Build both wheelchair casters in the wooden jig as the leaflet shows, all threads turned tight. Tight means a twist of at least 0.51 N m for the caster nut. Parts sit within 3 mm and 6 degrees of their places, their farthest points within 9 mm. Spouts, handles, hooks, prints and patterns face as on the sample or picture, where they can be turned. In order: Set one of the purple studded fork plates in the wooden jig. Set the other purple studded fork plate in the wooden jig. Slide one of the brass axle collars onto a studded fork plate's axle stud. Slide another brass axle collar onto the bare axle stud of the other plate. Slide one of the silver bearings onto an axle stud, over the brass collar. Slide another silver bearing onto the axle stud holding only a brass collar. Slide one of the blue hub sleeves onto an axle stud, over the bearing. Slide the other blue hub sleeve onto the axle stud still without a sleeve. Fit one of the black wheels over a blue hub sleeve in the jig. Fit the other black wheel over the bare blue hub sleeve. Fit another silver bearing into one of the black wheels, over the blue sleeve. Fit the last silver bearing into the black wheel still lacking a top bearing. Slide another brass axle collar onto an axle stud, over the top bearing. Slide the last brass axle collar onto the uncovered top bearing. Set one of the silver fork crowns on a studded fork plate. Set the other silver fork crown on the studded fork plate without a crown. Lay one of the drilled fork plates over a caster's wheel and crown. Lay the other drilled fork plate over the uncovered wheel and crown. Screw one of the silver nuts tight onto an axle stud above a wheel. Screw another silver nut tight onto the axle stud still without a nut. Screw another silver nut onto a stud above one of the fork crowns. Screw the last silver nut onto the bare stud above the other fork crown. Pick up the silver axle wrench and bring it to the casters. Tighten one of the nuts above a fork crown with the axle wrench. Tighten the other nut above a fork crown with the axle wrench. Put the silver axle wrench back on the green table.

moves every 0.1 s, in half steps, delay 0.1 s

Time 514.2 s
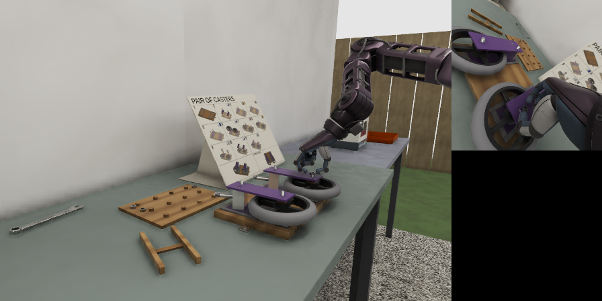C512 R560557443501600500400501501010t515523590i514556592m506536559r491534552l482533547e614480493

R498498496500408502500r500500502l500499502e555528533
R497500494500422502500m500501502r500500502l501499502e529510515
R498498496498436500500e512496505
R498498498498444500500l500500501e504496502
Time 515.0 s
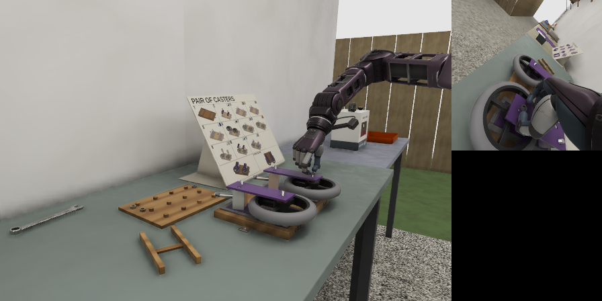C512 R559557442500600501436500423011t515523590i514556592m506537562r492534555l482532549e621485498

R501500494500432500500
R503500494500416500500
R503500494500402500500e447532473
R501500494500392500500e432516460
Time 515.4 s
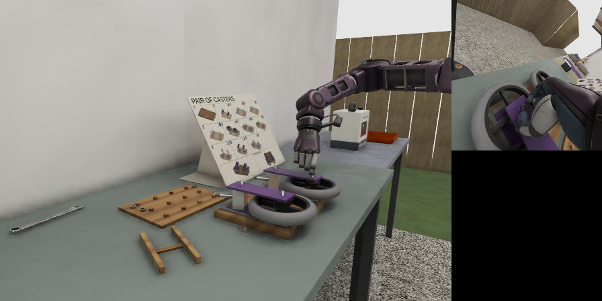C512 R560557442500600501484501401011t515523590i514556592m506537562r492534555l482533550e617492497

R501500494500386500500e423502449
R504500496500384500500
R504500498502390500500
R504500498502430500500e443442443
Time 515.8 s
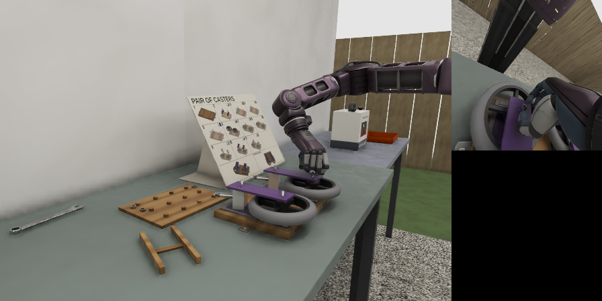C512 R560557441500600499559499420011t515523590i514556592m506537562r492534555l482533550e602495487

R502496500502472500500
hold
hold
hold
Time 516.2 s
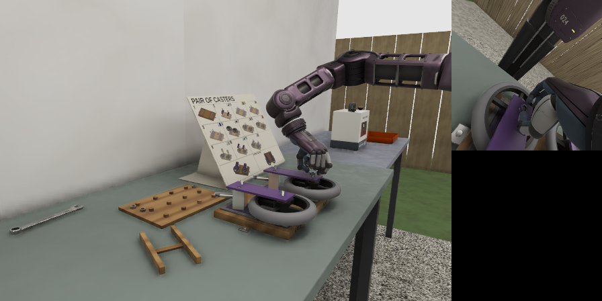C512 R560557441500600500575500434011t515523590i514556592m506537562r492534555l482533550e595487480

R502500496t500505500i501495500
R504500496502500502500
Ri501495500
Rt500499500i500495500
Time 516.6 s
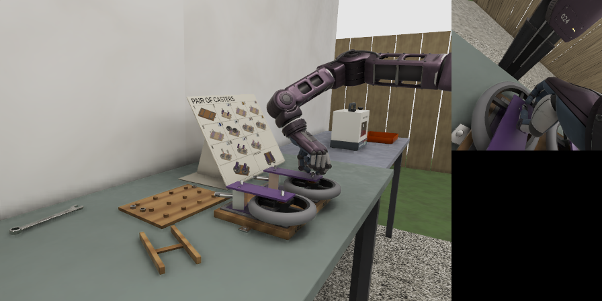C512 R561557441499600500575501434005t514526591i515552592m506537562r492534555l482533550e596487480

R502500498t500497500i500495500
Ri500495500
Rt500499500i500499500
R500500498500508500500t500503499i500498498m500500499l501500499
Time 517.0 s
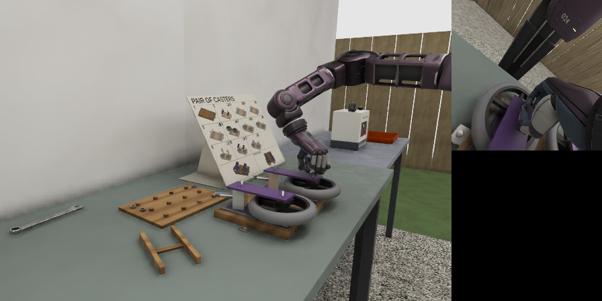C512 R561557441499600500575501434006t514524591i515547592m506537562r492534555l482533550e596487480

R498500500500546500500t501507498i501496497m500500497r500500498l501500498
R498500500500588500500t501507497i501494496e548494546
R498500500500610500500m500500497r500500497l500500498e567496558
R498500500500616500500t501506498i502493497m500500497l500500498
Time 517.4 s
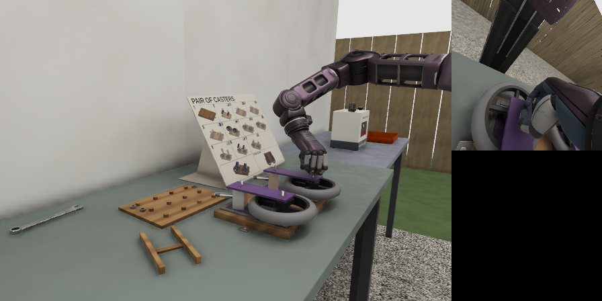C512 R560557441500600501543501410003t515527590i515548591m506537560r492534553l482533548e600487485

R498500500498612502500r500500498e573492550
R500500500498608502500m500500497r500500498l501500498
R502500500498594502500i500493496r500500498e548476524
R502500500500578500500e531480513
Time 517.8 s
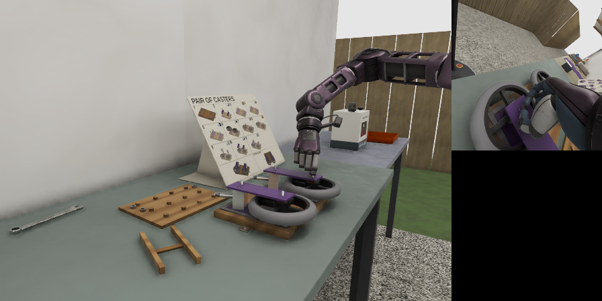C512 R560557442500600501467501405003t514527590i517548592m506537557r492534551l482533546e614484494

R502500500500564500500m500500498r500500498l500500498e519482506
R500500500498556500500e512484503
R502500498498550500500e517502509
R502500498500550500500m500501498r500501499l500501499e522534516
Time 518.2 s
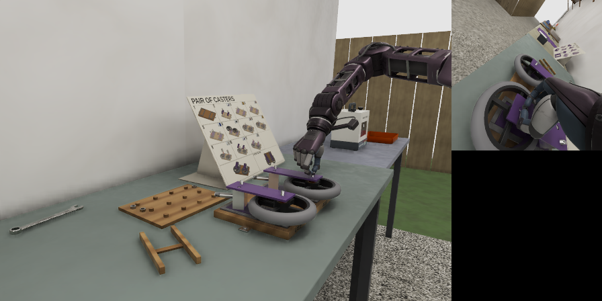C512 R560557442500600501430501429003t515526590i515548592m506537554r492533549l482533544e619480496

R502500498500554500500
R502500498500560502500
R502500498500568502500
R502500498500580502500r500501499l500501499
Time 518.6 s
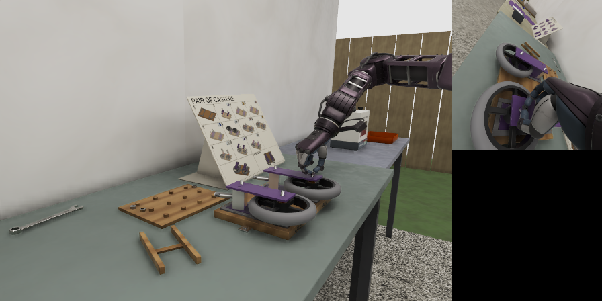C512 R560557442500600501408500461004t514527590i515548592m506538553r492534548l482534544e622487499

R502500498500596500500e458526482
R502500498500608500500e428504462
R503500494500612500500e400456437
R503500494500606500500r499501499e387400404
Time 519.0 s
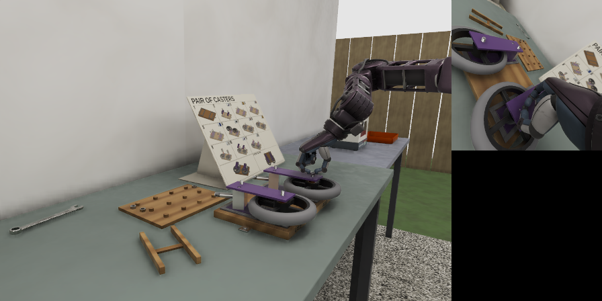C512 R560557443500600499408500539004t514527590i515548592m506538553r492535547l482535543e609489492

R502500498502572500500e418408415
R502498500504532500500
hold
hold
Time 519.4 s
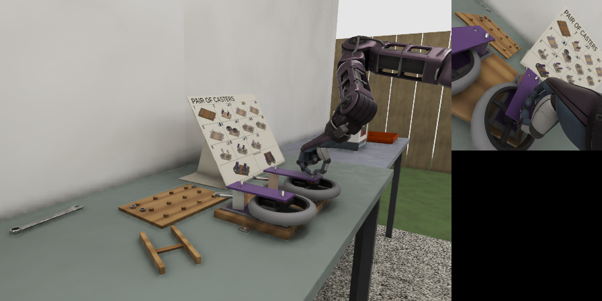C512 R560557442499600500425500566004t514527590i515548592m506538553r491536547l482535543e599478482

hold
Rt500503499i501496498e497492494
R502498498t500501500i500499500
Rt500498500i500502500
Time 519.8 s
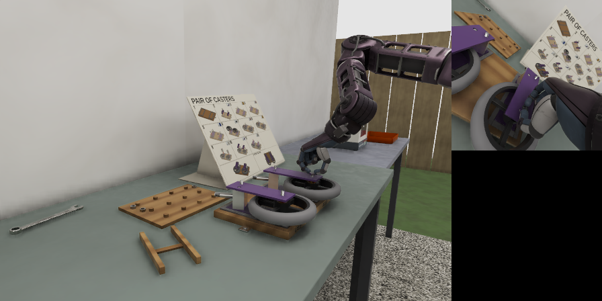C512 R560557443500600500425500566004t515526590i515548592m506538553r491536547l482535543e599477481

R500498498500492500500t499495501i499504500e504492502
R500500498500454500500t499494501i499509500m500499502r500500501l500500501e526486520
R498500498500412500500t500498500i499507500m500499505r500499503l500499503e561498553
R500500498500390500500m500498506r500498506l501497504e589528578
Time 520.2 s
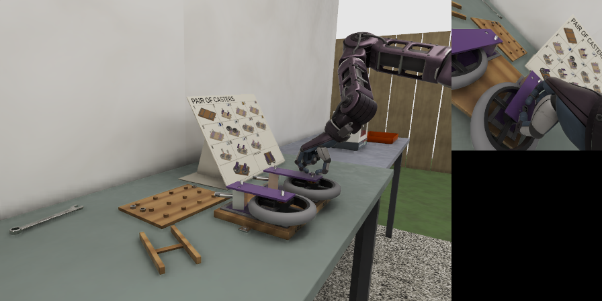C512 R560557442500600500408500540012t514522591i514555592m506537555r491535548l481535544e604475485

R500500498500388500500m500499506r500500504l500499503e595546578
R498498496500398500500m499500505r500500502e577544555
R497498494500408500500r500500502l501499502e553528533
R497500494500424500500l501499503e530510517
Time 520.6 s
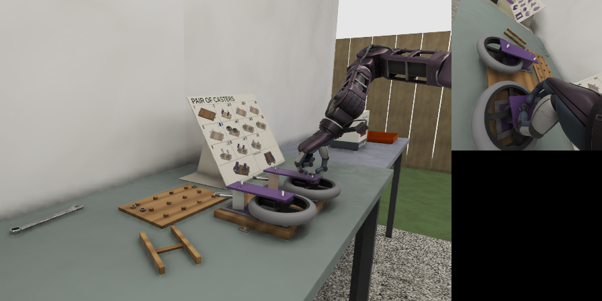C512 R560557442501600501403501475011t514523590i514556592m505536561r491535552l481534547e617482495

R498498496498436502500m500500501e512496505
R500498498500444502500r500500502e504492500
R500498498500450502500l500500501e500502500
R500500496500450500500e498518502
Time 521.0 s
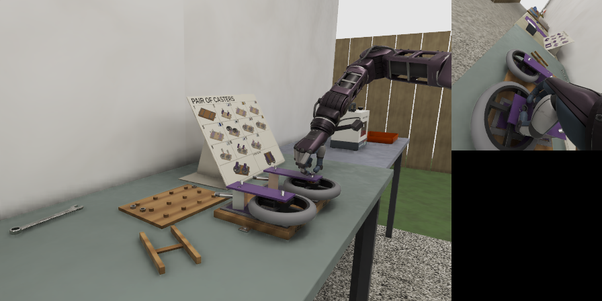C512 R560557442500600501423500436011t514523590i514556592m505536562r491534554l482533549e620482497

R500500496500448500500r500500501
R502500496502440500500
R502500496502432500500
R503500494500416498500
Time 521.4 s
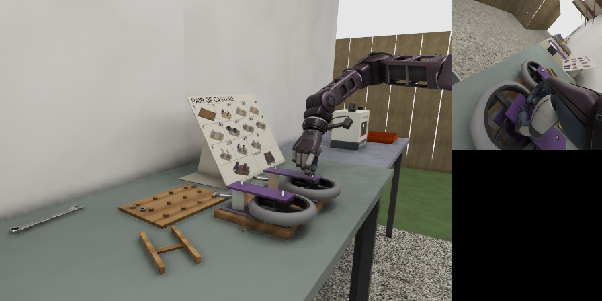C512 R559557442500600501454501411011t514523590i514556592m505536562r491534555l482532550e619487497

R503500494500400498500
R501500494500390500500e432522460
R501500494500386500500e423502449
R503500494500384500500
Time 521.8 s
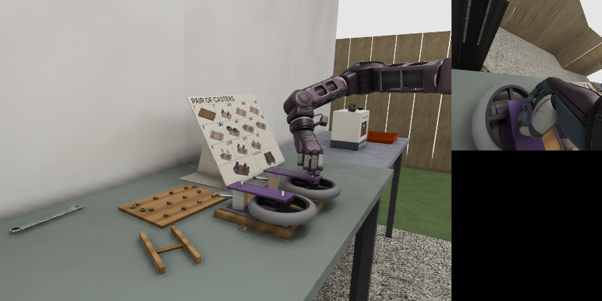C512 R560557441500600500533501405011t514523590i514556592m505536562r491534555l482533550e606494490

R504500496502390500500
R504500500502430500500e445446445
hold
hold
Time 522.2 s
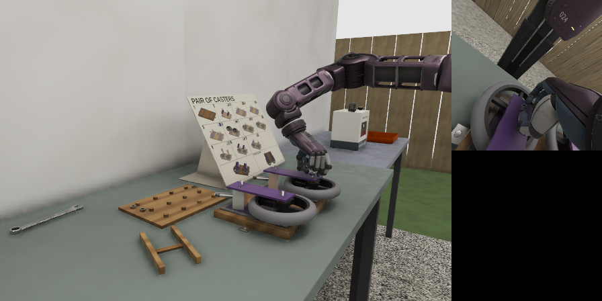C512 R560557441500600500575500434011t514523590i514556592m505536562r491534555l482533550e596489480

hold
hold
R502496498t500505500i501495500
R504496496500500498500
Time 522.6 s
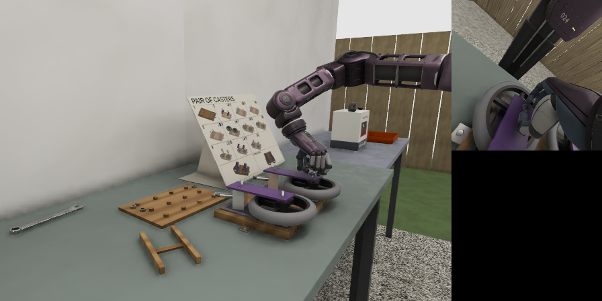C512 R560557441500600500575501434011t514523590i514556592m505536562r491534555l482533550e595488480

Ri501495500
R502500498t500501500i500495500
Rt500497500i500495500
Ri500495500
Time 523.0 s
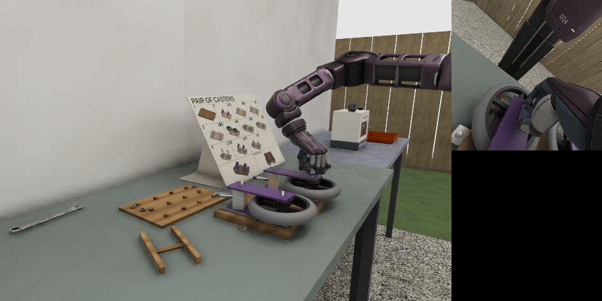C512 R561557441501600500575500434004t514526590i515549592m505536562r491534555l482533550e595488480

Ri501494499
R500500498500506500500t500499500i500499499
R498500498500544502500t501503499i501497498r500500499e522492522
R498500500502588502500t501506498i501495497m500500498r500500497l501500498
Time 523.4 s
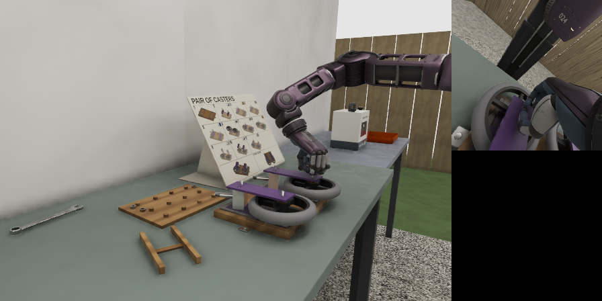C512 R561557441500600500572500431005t514524591i515547592m505536562r491534555l482533550e595488480

R498500502502612500500t500507497i501493496m500500497
R498500502500618500500e578498561
R498500502500614502500t501506498m500500497r500500498l501500498e575500553
R498498500498606502500m500500497r500500498
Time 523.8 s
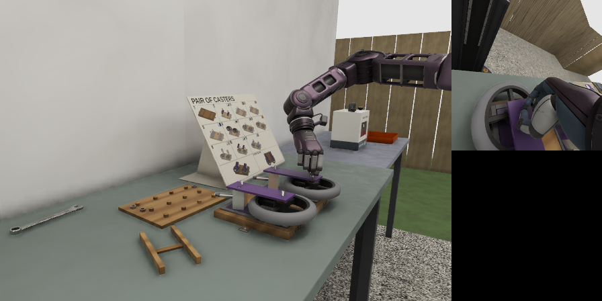C512 R560557441501600501504501400003t515526590i515548592m505536559r491534553l482533548e607486490

R500500500498594502500i502492496r500500498l501500498e550474526
R500500500500578500500t500506498m500500497r500500498l500500498e529474511
R502500500500564500500e518474504
R502500498498554500500m500500498r500500498l500500498e512480503
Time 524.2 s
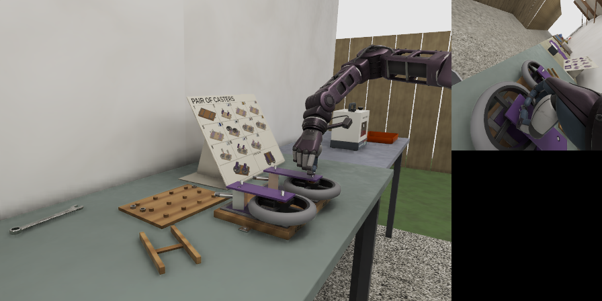C512 R559557442501600501445501417003t515526590i517547592m505537556r492534550l483533546e617482496

R504500498498550500500m500500498r500501498l500501498e515502507
R504500496500550500500e519530514
R502500498502554500500
R502500500502558502500t502506497m500501499r500501499l500501499
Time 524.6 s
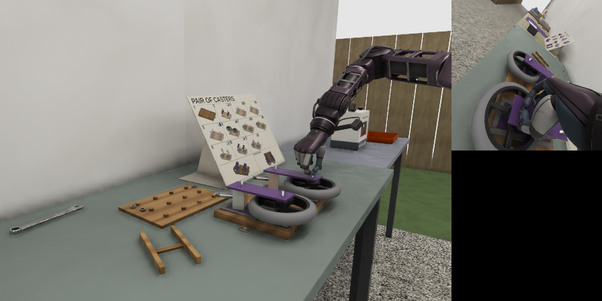C512 R560557442501600500416501446003t514526590i517547592m505537554r492535548l482534544e621484498

R502500500500570502500
R502500500500582502500
R502500500500596500500e458528480
R502500498500608500500e431504464
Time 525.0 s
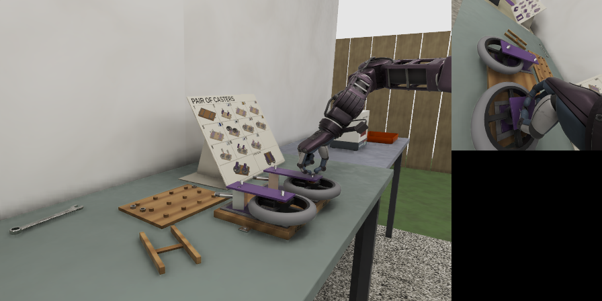C512 R560557442501600500400501490003t514526590i517547592m505538553r492535547l482534543e621491498

R503500494500612500500e402460437
R503500494502608500500e387408404
R502500498504572500500e421414421
hold
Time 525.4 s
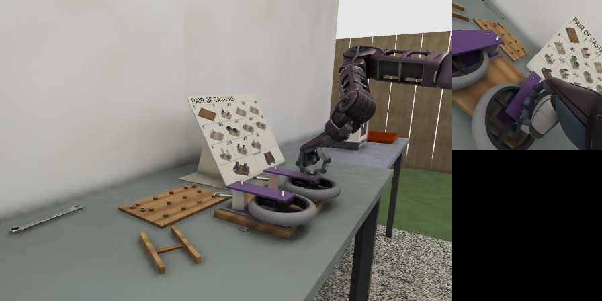C512 R560557442500600499420501560003t514527590i517547592m505538553r492535547l482534543e603483486

R502498500502508500500
R502500500502502500500
R502500498
hold
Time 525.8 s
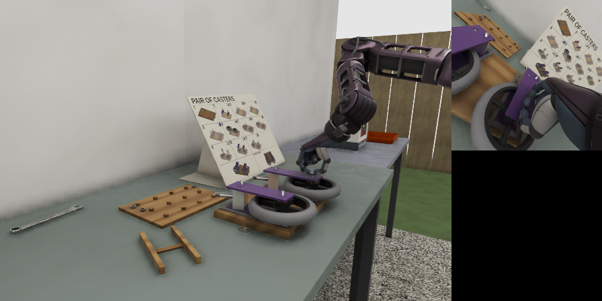C512 R560557442500600500425500566003t515527590i517547592m505538553r492535547l482534543e599478482

Rt501503499i500495497e497492494
R502498498t500501500i500499500
Rt500498500i500502500e497488492
Rt500495501i500504500
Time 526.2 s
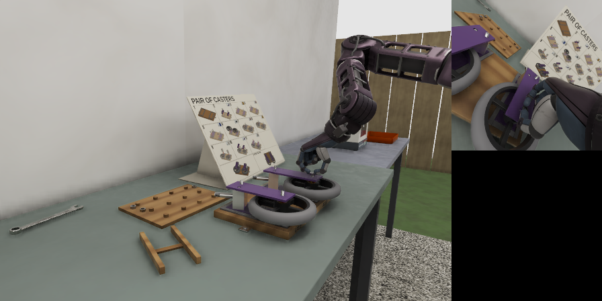C512 R560557442500600500425500566003t515526590i517547593m505538553r492535547l482534543e598477481

R500498498500478500500t500493501i500510500m500500502r500500501l500500501
R498498496500436500500t500498500i499508499m500500505l500499503
R500500498500402500500i498505499m500498506r500499505l500499505e572508564
R500500498500386500500m500499506r500499503e593536578
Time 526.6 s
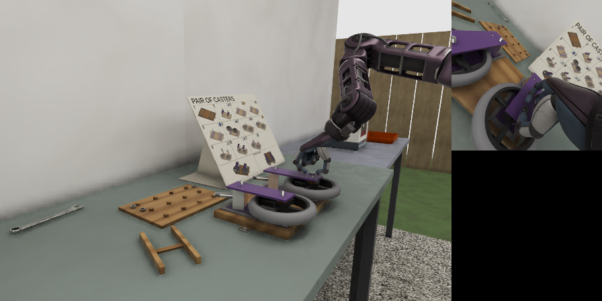C512 R560557442501600500409501542012t515522591i516556592m505537556r492535548l482534545e602476483

R500500498500388500500m500500505e590550568
R498498498500400502500r500500502e573540550
R498498496498414502500l500500501e545520526
R497498494498428500500e521504510
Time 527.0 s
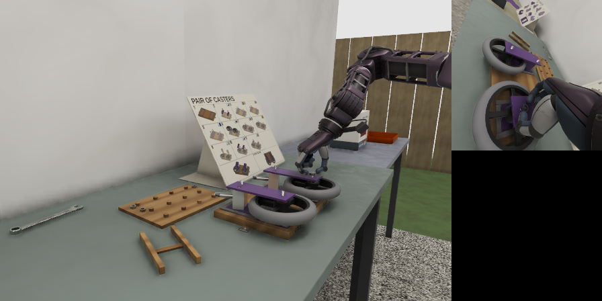C512 R560557442501600501405501469011t515523590i515556591m505537562r492534552l482533548e618483496

R498500496500440500500r500500502l500500501e506496501
R498498498500446500500l501500501e500500500
R498498498500450500500e500514502
R500500496500450500500r500500501
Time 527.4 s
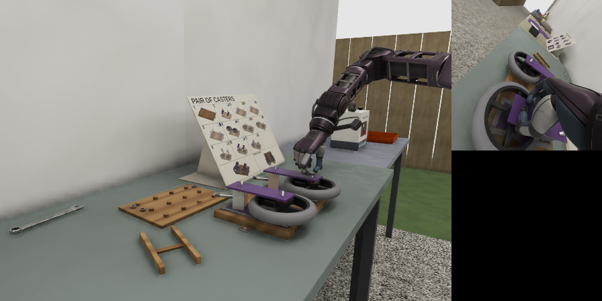C512 R559557442501600501426501433011t515523590i515556591m505537562r492534554l482533549e620483497

R502500496500446500500l500500501
R502498496500438500500r500499501
R503500494500426500500
R501500494500410500500
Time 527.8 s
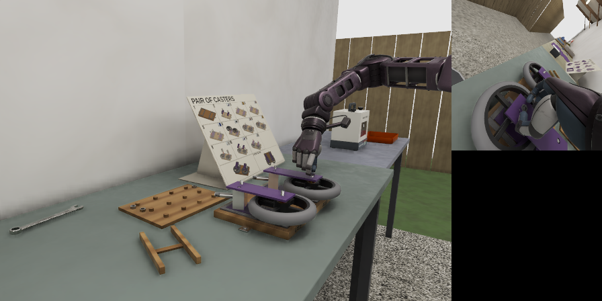C512 R560557442501600501459501409011t515523590i515556591m505537562r492534555l482533550e619489497

R501500494498396500500e445532469
R501500494498388500500e428512454
R504500496500386500500e421492445
R506500495502384500500
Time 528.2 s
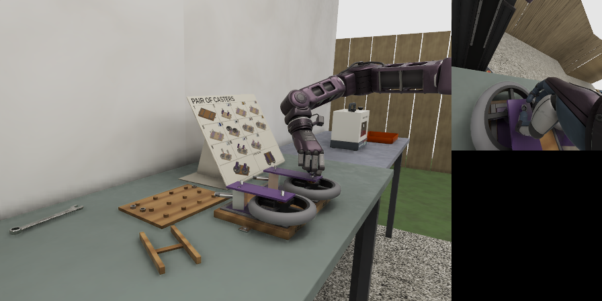C512 R560557441500600500531500405011t515523590i515556591m505537562r492533556l482533550e608495491

R504498498500404500500
R502500500502448500500e458444454
hold
hold
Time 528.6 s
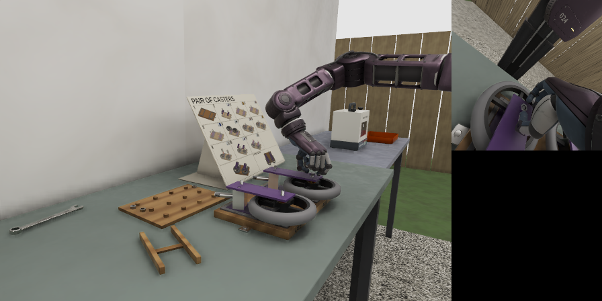C512 R560557441500600500575500434011t515523590i515556591m505537562r492533556l482533550e595488480

R502500500500500500500
hold
Rt500504500i500495500
R502498498
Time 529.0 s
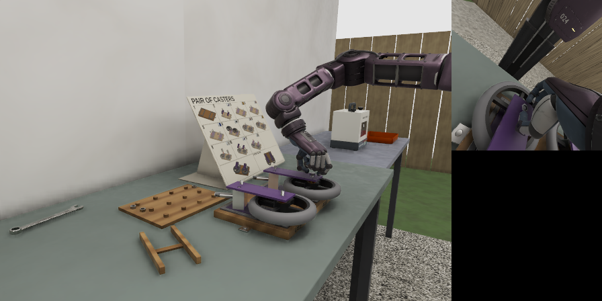C512 R560557441500600500575500434010t515523590i515556591m505537562r492533556l482533550e595487479

R504498498t500504500i500495500
Ri500495500
Rt500499500i501495500
Rt500497500i501495500
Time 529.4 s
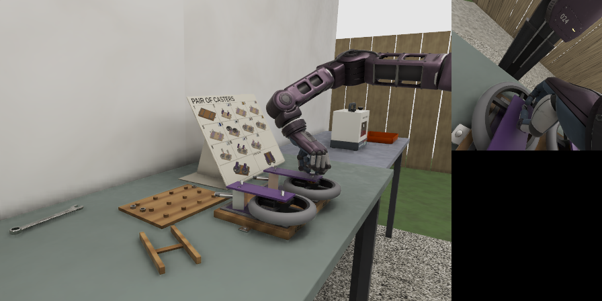C512 R560557441500600500575500434004t515526590i515550592m505537562r492533556l482533550e595487479

Ri501495500
R502500498t500501500i500499499
R502502498500504500500t500505499i500497498m500500499r500500499l500500499
R500502500500542500500t500506498i500497497m500500497r500500497l500500498
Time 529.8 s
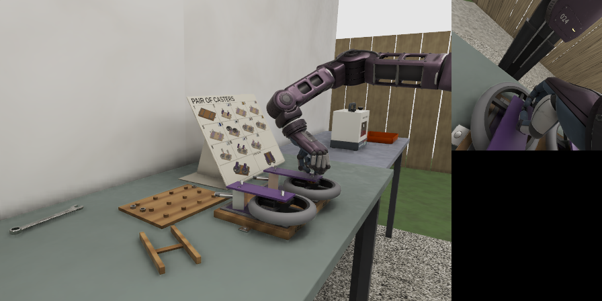C512 R561557441500600500575500434004t515525590i516547592m505537562r492533556l482533550e595487479

R498500498500584500500i501496498
R498500500500610500500t501504499m500500497l501500498
R498500500500616500500t501504499i501495498m500500497r500500498l501500498
R498500500500614500500t501505498i501494497r500500498e577492553
